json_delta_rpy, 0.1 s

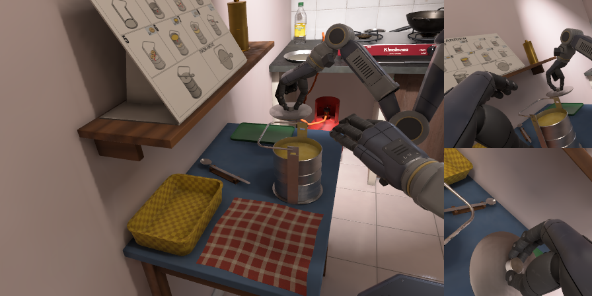R 515 -161 191, 9 1 -100, 99 14 9, 16, tips 15 31 124, 24 61 125, 6 63 125, -10 43 56, -22 42 51. L 295 213 271, 34 -69 -64, -59 37 -72, 96, tips 15 12 123, 21 -106 124, 4 -106 125, -13 -107 122, -28 -104 102. Base. Camera 316 755 590, 39 -78 -50, -92 -39 -10

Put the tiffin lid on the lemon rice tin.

{"right": {"position": {"x": -20.3, "y": 6.8, "z": 9.7}, "rotation": {"roll": -0.1, "pitch": 0.2, "yaw": 0.9}, "grip": 0.01}}
